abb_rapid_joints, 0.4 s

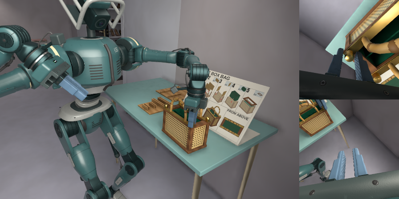R joints 6 78 34 132 -71 83 0, 353 -276 1118, 50 50 -71, 71 -70 1, 17. L joints 90 22 -88 77 -90 92 -115, 531 87 934, 0 0 -100, -15 99 0, 25. Torso joints 356. Base. Camera 809 -547 1321, -57 72 -40, 78 63 2
T_ROB_R: MoveAbsJ [6.2,77.9,33.7,132.2,-70.9,82.7,-0.1], vmax, fine, tool0;
T_ROB_R: g_MoveTo 16.6;
T_ROB_L: MoveAbsJ [90.2,21.5,-88.3,77.4,-90.3,91.6,-115.4], vmax, fine, tool0;
T_ROB_L: g_MoveTo 24.9;
Set_torso [356.3];
Set_base [0.0,0.0,0.0];

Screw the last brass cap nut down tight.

T_ROB_R: MoveAbsJ [6.1,77.7,33.8,132.3,-71.1,82.8,-0.1], vmax, fine, tool0;
T_ROB_L: MoveAbsJ [90.6,21.4,-89.1,77.2,-89.8,91.4,-60.8], vmax, fine, tool0;
Set_base [0.1,-0.1,0.0];
